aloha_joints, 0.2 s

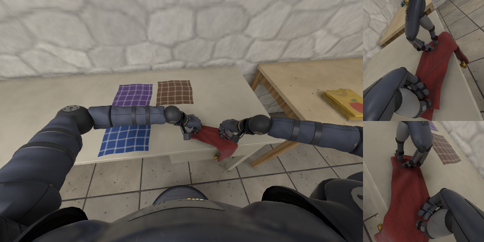R joints 62 75 -94 126 45 -43 38, 404 -259 819, -9 -5 -99, 87 48 -11, 8, tips 15 35 125, 21 58 125, 4 58 125, -12 59 122, -28 61 110. L joints 70 17 -99 98 57 -43 20, 441 -98 819, 0 0 -100, -34 94 0, 8, tips 15 -36 124, 21 -58 125, 4 -58 125, -12 -59 122, -28 -61 109. Torso joints 692. Base. Head -5 55. Camera 122 -6 1393, 57 -5 -82, -9 -100 0
[1.226, 0.305, -1.722, 1.712, 0.990, -0.753, 0.350, 0.08, 0.015, -0.036, 0.124, 0.021, -0.058, 0.125, 0.004, -0.058, 0.125, -0.012, -0.059, 0.122, -0.028, -0.061, 0.109, 1.079, 1.311, -1.647, 2.193, 0.781, -0.748, 0.666, 0.08, 0.015, 0.035, 0.125, 0.021, 0.058, 0.125, 0.004, 0.058, 0.125, -0.012, 0.059, 0.122, -0.028, 0.061, 0.110, 0.692, 0.000, 0.000, 0.000, -0.087, 0.959]

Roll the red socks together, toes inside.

[1.228, 0.308, -1.723, 1.696, 1.009, -0.742, 0.326, 0.08, 0.015, -0.036, 0.124, 0.021, -0.058, 0.125, 0.004, -0.059, 0.126, -0.012, -0.059, 0.122, -0.028, -0.061, 0.109, 1.084, 1.292, -1.642, 2.176, 0.793, -0.753, 0.661, 0.08, 0.015, 0.035, 0.125, 0.021, 0.059, 0.126, 0.004, 0.059, 0.125, -0.012, 0.059, 0.122, -0.028, 0.061, 0.110, 0.692, 0.000, 0.000, 0.000, -0.087, 0.959]
